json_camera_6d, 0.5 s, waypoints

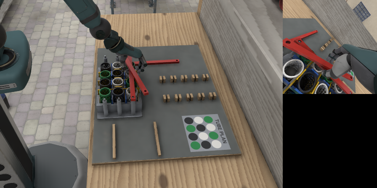R -37 -100 1088, -2 73 69, 99 -10 13, 36, tips 15 21 125, 23 72 126, 6 73 125. Base. Camera 843, 2 -70 -71
{"arm": {"position": [-0.037, -0.100, 1.088], "rotation": [-0.168, -0.680, 0.714, 0.986, -0.104, 0.133], "gripper": 0.036, "thumb": [0.015, 0.021, 0.125], "index": [0.023, 0.072, 0.126], "middle": [0.006, 0.073, 0.125]}, "base": [0.000, 0.000, 0.000]}

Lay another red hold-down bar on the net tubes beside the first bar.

{"arm": {"position": [-0.037, -0.099, 1.088], "rotation": [-0.167, -0.679, 0.715, 0.986, -0.103, 0.132], "gripper": 0.010, "thumb": [0.015, 0.035, 0.125], "index": [0.024, 0.058, 0.126], "middle": [0.006, 0.060, 0.125]}, "base": [0.000, 0.000, 0.000]}
